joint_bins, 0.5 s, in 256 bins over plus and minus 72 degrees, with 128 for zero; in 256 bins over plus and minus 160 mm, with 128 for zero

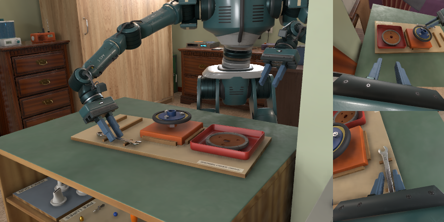R joints 68 43 -93 25 -38 67 -97, 591 -423 30, 30 55 -78, 88 -48 0, 24. L joints 47 43 -63 128 37 -66 -143, 445 57 158, 55 -45 -70, -63 -77 -1, 36. Torso joints 401. Base. Camera 1516 -157 396, -95 -11 -30, -10 99 -4

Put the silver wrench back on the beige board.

138 148 125 162 121 122 144 140 128 128 128 128 128 128 128 83 128 128 128 128
